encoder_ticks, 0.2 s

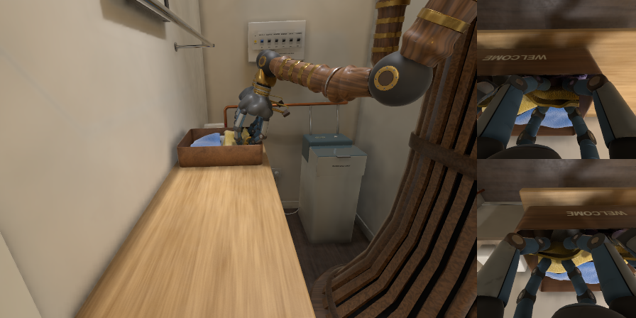R joints -17 -10 32 117 10 -90 -58, 530 -372 946, 32 1 -95, 67 71 23, 37, tips 0 -29 179, 30 1 178, 0 28 179, -28 0 179. L joints -41 19 -17 83 -10 -91 11, 531 -236 934, 32 0 -95, -67 71 -23, 37, tips 0 29 179, 29 0 179, 0 -28 179, -28 0 179. Torso joints 597. Base. Camera 534 632 1202, 3 -93 -36, -100 -2 -3
1859,1933,2412,3375,2161,1025,1391,37,0,-29,179,30,1,178,0,28,179,-28,0,179,1587,2266,1856,2989,1931,1017,2172,37,0,29,179,29,0,179,0,-28,179,-28,0,179,597,0,0,2048

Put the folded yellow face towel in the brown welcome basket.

1857,1953,2416,3365,2147,988,1385,46,0,-33,179,33,0,178,0,34,179,-34,0,179,1589,2276,1864,2980,1958,1002,2162,45,0,34,179,33,0,179,0,-33,179,-33,0,179,597,0,0,2048
